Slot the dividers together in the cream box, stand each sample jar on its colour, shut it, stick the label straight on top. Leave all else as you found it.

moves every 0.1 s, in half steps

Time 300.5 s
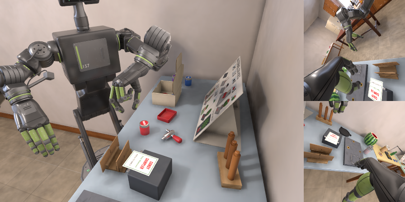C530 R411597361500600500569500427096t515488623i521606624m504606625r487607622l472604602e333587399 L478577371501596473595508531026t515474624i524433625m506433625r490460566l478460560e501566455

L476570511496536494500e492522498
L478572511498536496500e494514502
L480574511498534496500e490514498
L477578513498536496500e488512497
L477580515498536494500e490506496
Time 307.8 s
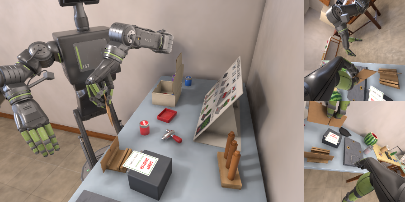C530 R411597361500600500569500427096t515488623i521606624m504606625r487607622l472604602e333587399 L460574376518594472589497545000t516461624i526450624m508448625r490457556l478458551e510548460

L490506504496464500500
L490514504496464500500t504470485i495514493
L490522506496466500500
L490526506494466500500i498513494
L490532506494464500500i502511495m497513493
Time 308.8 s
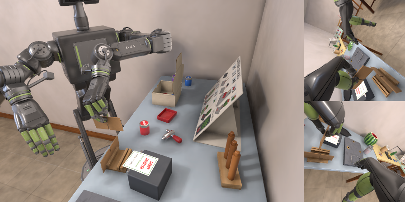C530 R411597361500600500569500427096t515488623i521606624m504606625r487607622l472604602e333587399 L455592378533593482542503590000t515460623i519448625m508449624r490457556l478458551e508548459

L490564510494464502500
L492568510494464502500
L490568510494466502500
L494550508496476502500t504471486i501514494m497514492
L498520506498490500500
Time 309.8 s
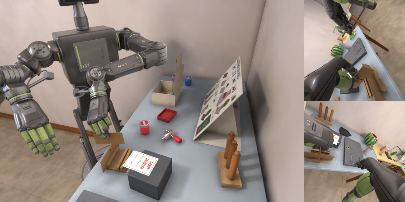C530 R411597361500600500569500427096t515488623i521606624m504606625r487607622l472604602e333587399 L453611380533593486517508598000t516460624i523448625m507449625r490457556l478458551e504559456

L502508502500518508500t503472486m497515490
L502508502500518508500
L502508500500516508500
L500504502500510504500
L500500502500504502500
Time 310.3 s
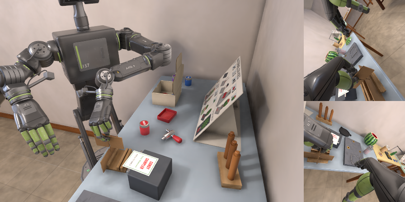C530 R411597361500600500569500427096t515488623i521606624m504606625r487607622l472604602e333587399 L453613380525595483530509595000t516460624i523448625m507449624r490457556l478458551e508562459

L500496502
hold
hold
L500504502
L500510500500500502500
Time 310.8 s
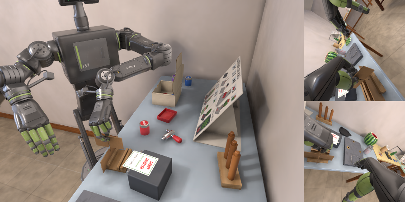C530 R411597361500600500569500427096t515488623i521606624m504606625r487607622l472604602e333587399 L453614380524595483531509595000t516460624i523448625m507449624r490457556l478458551e508562459

L500514500
L500514502
L500516504
L500518504t502472487i497513494m498515491
L500518502
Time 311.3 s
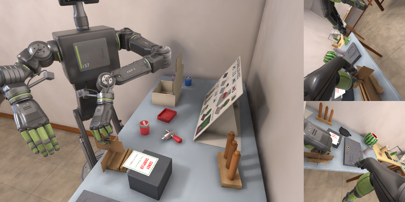C530 R411597361500600500569500427096t515488623i521606624m504606625r487607622l472604602e333587399 L453618379524596483531510595000t515460624i523448625m506449624r490457556l478458551e508565459

L502516502
L502516504e498502498
L500514504
L500508502
hold
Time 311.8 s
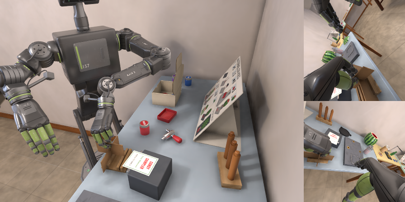C530 R411597361500600500569500427096t515488623i521606624m504606625r487607622l472604602e333587399 L453622379524596483531509595000t514461624i524449625m505449624r490457556l478458551e508566459

hold
hold
Rr500499500 L500500504
Ri501500500m501500500r500480501l501492504
Ri502500500m502500500r501448487l503463506
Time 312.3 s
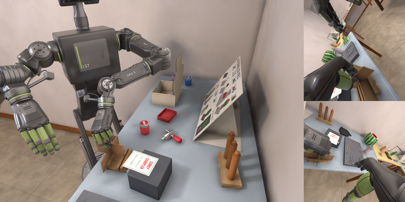C530 R411597361500600500569500427096t515488623i522605624m505606625r488592623l473598605e333587399 L453622379524596483531509595000t514461624i524449625m505449624r490457556l478458551e508566459

Ri502500500r502438457l507439486
Rr502460448l506448460
Rr502488463l504475456 Lm500516490
Rr501499488l500497472
Rr500500498l500500492
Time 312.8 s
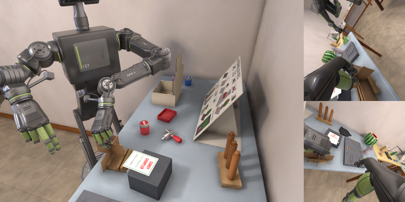C530 R411597361500600500569500427096t515488623i523606624m506606625r490540569l479538564e333587399 L453622379524596483531509595000t514461624i524449625m505449624r490457556l478458551e508566459

Rt500505501i500493501m500494500r500500497l500501496 Lt502478491i497510496m500512493
Rt500512501i500485501m500488500 Lt500492498i499503499m500504498
Rt500513501i501486501m500488500 Lt500501500i500499500m500499500
Rt500513500i501489500m500488500 Lt500503500i501497500m501497500
Rt500512500i500489500m500488500 Lt500505500i500495500m500495500
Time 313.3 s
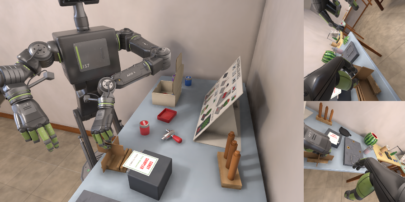C530 R411597361500600500569500427070t515504624i524587626m506590625r490540567l478539560e333587399 L453622379524596483531509595003t514464624i524446625m505446624r490457556l478458551e508566459

Rt500513500i500489500m500488500 Lt501511500i501487500m501487500r500502503l500501504
Rt500512500i500489500m500488500 Lt501508500i500489500m501489501r500503504l500501503
Rt500511500i500488500m501488500 Lt501504500i500493500r500502507l501502506
Rt500510500i500487500m501488500 Ll501501503
Rt500509500i500494500m500489500 Lm501500500r500500504l500500503
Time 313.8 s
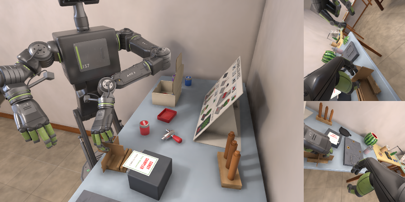C530 R411597361500600500569500427036t515520624i524570626m507572625r490540567l478539560e333587399 L453622379524596483531509595022t515472624i524435625m506435625r490460563l479461557e508566459

Rt500508500i500495500m500495500 Lr500500502l500500502
Rt500503500m500497500 Lr500500502
hold
Rt500504499i499497499m500496499r500501498l501500499 Lr500500501l501500501
Rt500502500i500500499m500499500r500500499l501500500
Ri500501500
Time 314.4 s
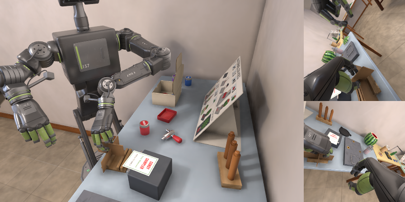C530 R411597361500600500569500427021t515528624i523564625m507564625r490540565l479539559e333587399 L453622379524596483531509595022t515472624i524435625m506435625r490460566l479461559e508566459

Rr500500501
hold
L500494502
L500472502
R508500506500498500500 L502448504
R541516514500484500500 L504432506500500498500
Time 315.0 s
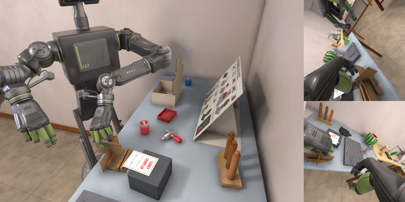C530 R412597361500600500569500428022t515528625i524565626m507565625r490540566l479539560e333587399 L453617379524596483531509595022t515472624i524435625m506435625r490460566l479461559e508563459

R575534523500470500500 L508422510
R591544526500464500500 L515414519502498496500
R595544526498464500500 L527410529504498494500e521438517
R593544528498464498500 L538414540504498494500e527436527
R593544528500464498500 L546420550502498496500
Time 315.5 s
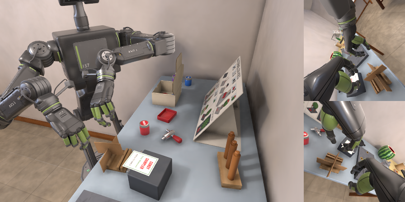C530 R435608366500600500588501453022t515528625i524565626m507565625r490540566l479539560e350595396 L459595385528595484530507595022t515472624i524435625m506435625r490460566l479461559e513549463

R591544528500464498500 L555434558502498496500
R585538526498466498500 L563442563
R553524518498480500500 L567456567
L571462569502500500500
R500498502 L569466569e550490584
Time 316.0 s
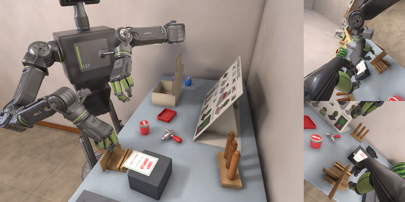C530 R452617371499600500597501474022t515528625i524565626m507565625r490540566l479539560e363599396 L474582400529594485530506595022t515472624i524435625m506435625r490460566l479461559e527543481

L569466571500500502500e546492592
L569466571498500504500e543500598
L571464569498502504500e535502601
L569458567498502506500
L559452561498502508500
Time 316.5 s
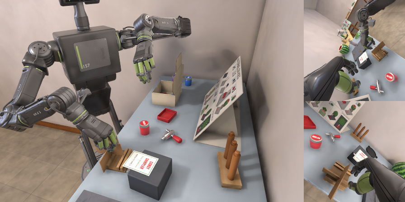C530 R452617371500600500596500474022t515528625i524565626m507565625r490540566l479539560e363599396 L493572418527595483531508595022t515472624i524435625m506435625r490460566l479461559e538542508

L534466538
L511486514
hold
hold
hold
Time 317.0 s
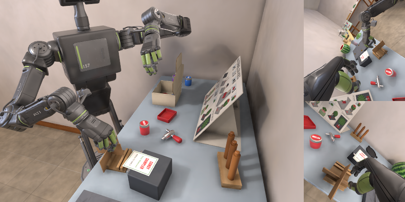C530 R452617371500600500596500474022t515528625i524565626m507565625r490540566l479539560e363599396 L499567425524596483531509595022t515472624i524435625m506435625r490460566l479461559e539542515

hold
hold
R496498502 L496498502
L496500500
hold
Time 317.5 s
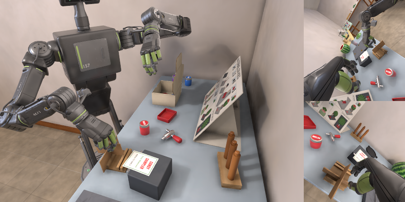C530 R452617371500600500596500474022t515528625i524565626m507565625r490540566l479539560e362599396 L499567425524596483531509595022t515472624i524435625m506435625r490460566l479461559e539542514

hold
hold
R490514500
R484532499
R486538499
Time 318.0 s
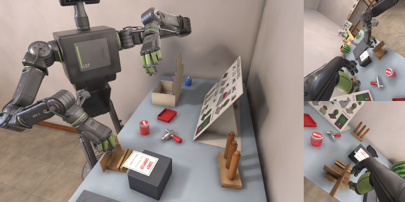C530 R450621371500600500596500474022t515528625i524565626m507565625r490540566l479539560e360600397 L499567425524596483531509595022t515472624i524435625m506435625r490460566l479461559e539542514

R492536498
R498530500
R500522502
R500512502
hold
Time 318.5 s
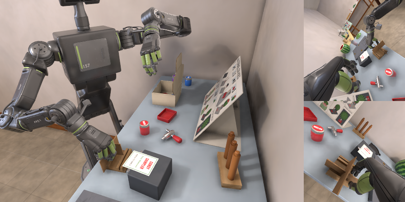C530 R449628370499600500596500474022t515528625i524565626m507565625r490540566l479539560e359603399 L499567425524596483531509595022t515472624i524435625m506435625r490460566l479461559e539542514

R498498502
hold
Rt500506500i500494500m500495500
hold
Rt500505500i500494500m500494500
Rt500505500i500494500m500494500
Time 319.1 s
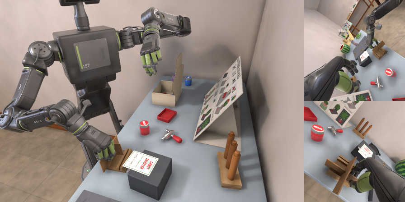C530 R449628370500600500596500474011t515534625i524560626m507560626r490540566l479539560e359603399 L499567425524596483531509595022t515472624i524435625m506435625r490460566l479461559e539542514

Rt500505500i500494500m500494500
Rt500505500i500494500m500494500
Rt500505500i500494500m500494500
Rt500501499i500498499m500499499
Rt500509496i499495497m499496497r500500499l500500499
